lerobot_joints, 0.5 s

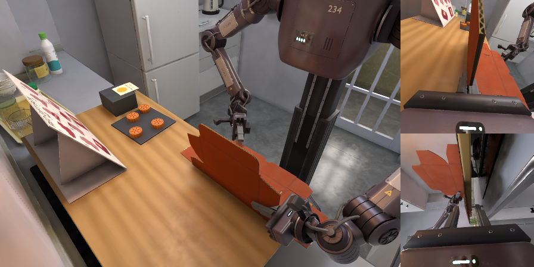R joints 8 53 -90 101 53 22 -52, 347 -83 87, 75 67 0, 0 0 -100, 38. L joints 80 41 -126 65 7 62 -106, 554 134 141, -8 -91 -41, -98 1 18, 2. Torso joints 864. Camera 938 313 711, -54 -55 -64, -71 70 -1
{"right_j1.pos": 7.9, "right_j2.pos": 53.2, "right_j3.pos": -90.0, "right_j4.pos": 101.1, "right_j5.pos": 52.8, "right_j6.pos": 22.0, "right_j7.pos": -52.3, "right_grip.pos": 35, "left_j1.pos": 80.4, "left_j2.pos": 40.9, "left_j3.pos": -126.2, "left_j4.pos": 65.0, "left_j5.pos": 7.5, "left_j6.pos": 62.1, "left_j7.pos": -105.9, "left_grip.pos": 2, "t1.pos": 864.5}

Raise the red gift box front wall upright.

{"right_j1.pos": 10.6, "right_j2.pos": 49.3, "right_j3.pos": -88.3, "right_j4.pos": 99.5, "right_j5.pos": 49.1, "right_j6.pos": 18.7, "right_j7.pos": -52.7, "right_grip.pos": 35, "left_j1.pos": 80.5, "left_j2.pos": 40.9, "left_j3.pos": -126.3, "left_j4.pos": 65.1, "left_j5.pos": 7.6, "left_j6.pos": 61.9, "left_j7.pos": -106.2, "left_grip.pos": 0, "t1.pos": 864.4}
